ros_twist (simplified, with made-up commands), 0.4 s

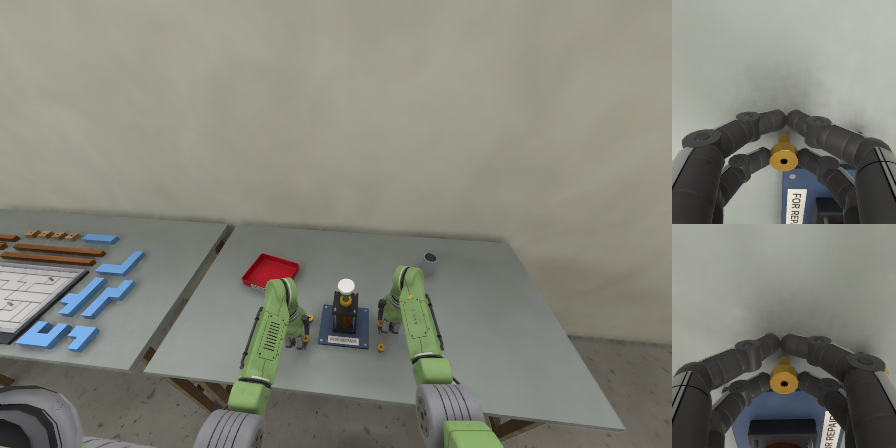R 555 -124 36, 0 12 -99, -100 0 0, 0, tips 19 -10 143, 18 5 142, -18 17 146, -18 -18 146. L 480 163 36, 0 -11 -99, 100 -1 0, 0, tips 18 9 143, 18 -6 142, -18 -17 146, -18 18 146. Base. Camera 120 8 847, 76 7 -64, 10 -100 0

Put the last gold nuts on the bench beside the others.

right_twist: {linear: {x: -0.001, y: -0.001, z: -0.011}, angular: {x: 0.00, y: 0.01, z: -0.02}}
right_gripper: {position: 0.035}
right_thumb: {thumb_x: 0.000, thumb_y: -0.045, thumb_z: 0.008}
right_index: {index_x: 0.000, index_y: 0.055, index_z: 0.011}
right_middle: {middle_x: 0.000, middle_y: 0.058, middle_z: 0.013}
right_ring: {ring_x: 0.000, ring_y: -0.055, ring_z: 0.013}
left_twist: {linear: {x: -0.001, y: 0.001, z: -0.011}, angular: {x: 0.00, y: 0.01, z: -0.03}}
left_gripper: {position: 0.036}
left_thumb: {thumb_x: 0.000, thumb_y: 0.050, thumb_z: 0.008}
left_index: {index_x: 0.000, index_y: -0.058, index_z: 0.011}
left_middle: {middle_x: 0.000, middle_y: -0.057, middle_z: 0.011}
left_ring: {ring_x: 0.000, ring_y: 0.053, ring_z: 0.011}
cmd_vel: {linear: {x: 0.000, y: 0.000}, angular: {z: 0.000}}
